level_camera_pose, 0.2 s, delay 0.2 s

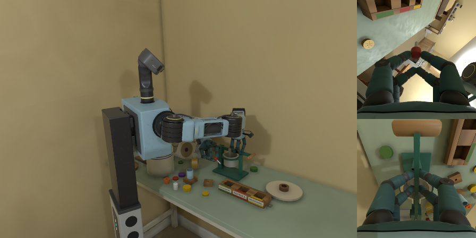R 312 619 1377, 0 100 -1, -68 0 -73, 3, tips 18 -9 130, 19 10 130, -19 9 131, -19 -9 130. L 149 588 1247, 30 40 -87, 51 -83 -21, 16, tips 19 15 131, 19 -17 131, -19 -6 128, -19 5 128. Base. Camera 778, -1 29 96, 100 5 0
R578655594500600499432500427003t500500500i500500500m500500500r500500500 L537647562530540413551417479016t500500500i500500500m500500500r500500500 B500500500

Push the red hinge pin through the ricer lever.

R578655594500600499432500427000t500518491i500470481m500469480r500530481 L541640567581499442499400501001t500486494i500523490m500511494r500489494
